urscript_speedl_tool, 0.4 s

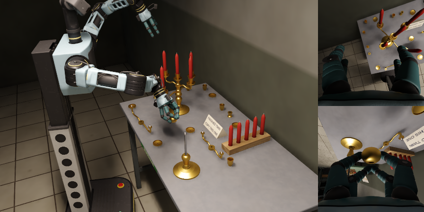R 19 896 1436, 47 75 -47, 70 0 71, 32, tips 18 -23 130, 19 25 131, -19 5 130, -19 -4 130. L -69 568 1920, 44 89 14, 8 11 -99, 112, tips 19 66 131, 19 -66 131, -19 -66 131, -19 66 131. Base. Camera 1828, -3 50 87, 100 7 0

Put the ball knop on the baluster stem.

speedl(in_tool([-0.203, -0.103, 0.016, 0.00, 0.00, 0.00]), a=5) # right
rq_move(216) # right
set_thumb([0.000, 0.000, 0.000]) # right
set_index([0.000, 0.000, 0.000]) # right
set_middle([0.000, 0.000, 0.000]) # right
set_ring([0.000, 0.000, 0.000]) # right
speedl(in_tool([0.000, 0.001, 0.000, 0.00, 0.00, 0.00]), a=5) # left
rq_move(0) # left
set_thumb([0.000, 0.000, 0.000]) # left
set_index([0.000, 0.000, 0.000]) # left
set_middle([0.000, 0.000, 0.000]) # left
set_ring([0.000, 0.000, 0.000]) # left
set_base([0.000, 0.000, 0.000])
